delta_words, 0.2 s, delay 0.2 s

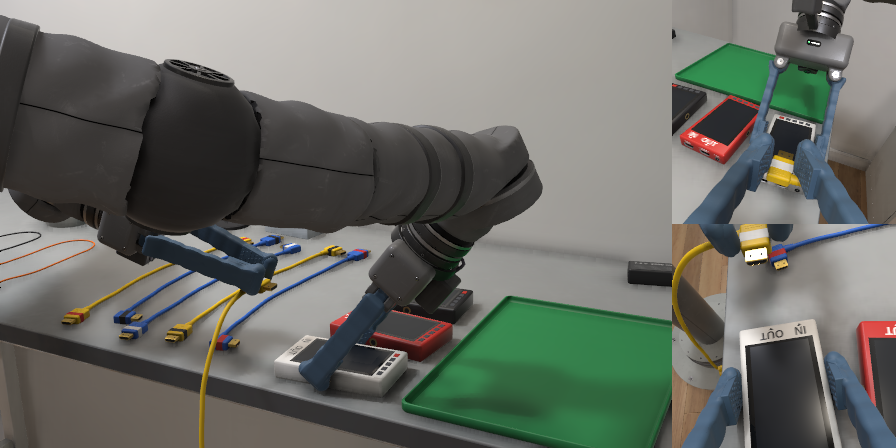R -10 362 787, -56 79 26, 43 0 90, 71. L -92 284 824, 89 37 -27, -29 0 -96, 19. Camera 1184, -1 27 96, 100 3 0

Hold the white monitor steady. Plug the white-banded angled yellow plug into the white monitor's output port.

R right 0 tipaway 0 close 10 L left 3 down 65 near 5 tipaway 0 close 19
